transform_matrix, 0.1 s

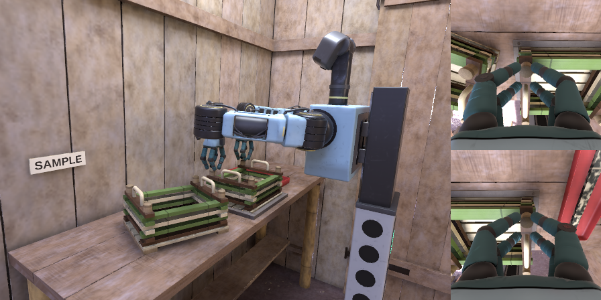R 476 -116 156, 0 0 -100, 0 -100 0, 14, tips 19 -15 131, 19 15 131, -19 15 131, -19 -15 131. L 478 124 157, 0 -1 -100, -1 -100 1, 14, tips 19 15 131, 19 -15 131, -19 -15 131, -19 15 131. Base. Camera -173 1026 437, 54 -82 -19, -83 -56 4
right matrix: 1.000 -0.004 -0.003 0.476 -0.004 -1.000 0.001 -0.116 -0.003 -0.001 -1.000 0.156; gripper: 0.014; thumb: 0.019 -0.015 0.131; index: 0.019 0.015 0.131; middle: -0.019 0.015 0.131; ring: -0.019 -0.015 0.131
left matrix: 1.000 -0.008 0.001 0.478 -0.008 -1.000 -0.005 0.124 0.001 0.005 -1.000 0.157; gripper: 0.014; thumb: 0.019 0.015 0.131; index: 0.019 -0.015 0.131; middle: -0.019 -0.015 0.131; ring: -0.019 0.015 0.131
base: 0.000 0.000 0.000

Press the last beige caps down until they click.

right matrix: 1.000 -0.004 -0.004 0.466 -0.004 -1.000 0.002 -0.116 -0.004 -0.002 -1.000 0.160; ring: -0.019 -0.016 0.131
left matrix: 1.000 -0.007 -0.001 0.468 -0.007 -1.000 -0.004 0.124 -0.001 0.004 -1.000 0.161
